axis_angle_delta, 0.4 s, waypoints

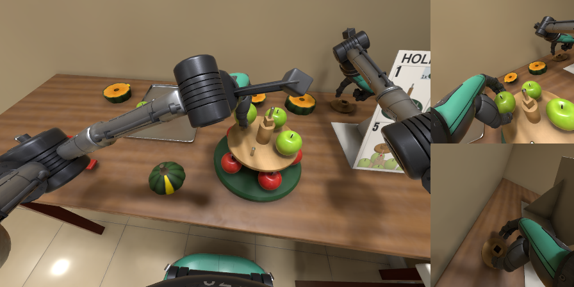R 690 -445 54, 25 -8 -96, -17 -98 4, 50, tips 15 14 125, 23 79 125, 7 79 125, -10 40 66, -21 39 59. L 443 -41 167, 24 -29 -93, -97 3 -26, 46, tips 15 -16 124, 24 -77 125, 6 -78 125, -10 -42 56, -22 -42 51. Base. Head 4 44. Camera 134 6 432, 62 5 -78, 7 -100 -1

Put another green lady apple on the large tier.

right gripper: 5.0; index: 0.0 0.0 0.0; ring: 0.0 0.0 -0.1; little: 0.0 0.0 0.0
left position: -0.1 0.0 -0.9; rotation: -0.48 -0.87 0.10 0.1; gripper: 3.2; thumb: 0.1 -1.5 -0.2; index: -0.1 0.6 -0.1; middle: 0.0 0.7 -0.1; ring: 0.0 0.0 0.0; little: 0.1 0.1 0.1
base: 0.0 0.0 0.0
